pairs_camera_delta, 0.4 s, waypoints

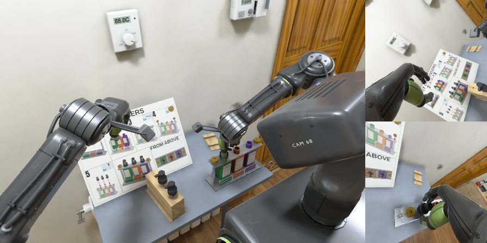R 150 113 819, 4 82 57, 18 -57 80, 37, tips 15 22 124, 24 74 125, 6 72 124, -10 41 57, -22 41 52. L -169 21 601, -18 53 83, -14 82 -55, 31, tips 15 -24 124, 24 -70 125, 6 -70 125, -10 -40 66, -21 -39 60. Base. Camera 1625, -4 -82 -58

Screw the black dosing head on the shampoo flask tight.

R: position x=+2 y=-3 z=-2 rotation rx=-2.0 ry=-38.1 rz=-26.4 grip=+5 thumb thumb_x=+1 thumb_y=-3 thumb_z=+1 index index_x=+0 index_y=+1 index_z=+1 middle middle_x=+0 middle_y=+3 middle_z=+1 ring ring_x=+0 ring_y=-1 ring_z=+7 little little_x=+0 little_y=-1 little_z=+5 | L: position x=+0 y=+0 z=+0 rotation rx=-0.3 ry=+0.1 rz=-0.4 grip=+1 thumb thumb_x=+0 thumb_y=+0 thumb_z=+0 index index_x=-1 index_y=+0 index_z=+0 middle middle_x=+0 middle_y=+0 middle_z=+0 ring ring_x=+0 ring_y=+0 ring_z=+0 little little_x=+0 little_y=-1 little_z=-1 | base forward=+0 left=+0 turn_left=+0.0
